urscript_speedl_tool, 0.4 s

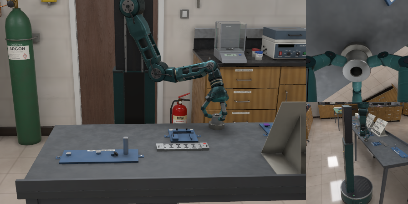R 305 597 1663, 0 100 0, -35 0 94, 43, tips 0 -30 137, 25 14 136, -27 15 137. Base. Camera 640, 0 30 96, 100 0 0

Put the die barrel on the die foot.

speedl(in_tool([0.001, 0.001, 0.004, 0.00, 0.00, 0.00]), a=5)
rq_move(198)
set_thumb([0.000, -0.034, 0.019])
set_index([0.050, 0.031, 0.036])
set_middle([-0.049, 0.031, 0.033])
set_base([0.000, 0.000, 0.000])
